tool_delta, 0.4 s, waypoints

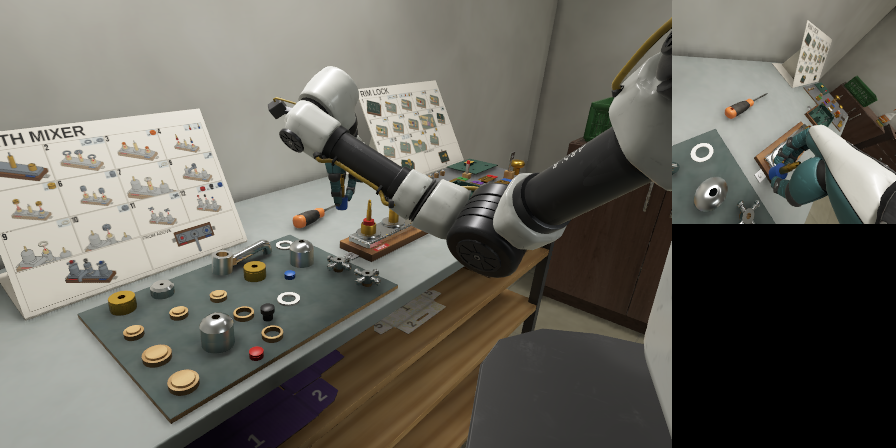R 16 295 823, 0 100 0, 36 0 93, 15, tips 15 31 124, 25 60 126, 7 62 125, -10 41 56, -22 41 51. Base. Camera 434, 1 39 92, 100 -2 0

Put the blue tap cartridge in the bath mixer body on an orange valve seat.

R458594480500500495486t501511497i499493498m500495498r500501499l500500500 B500500500
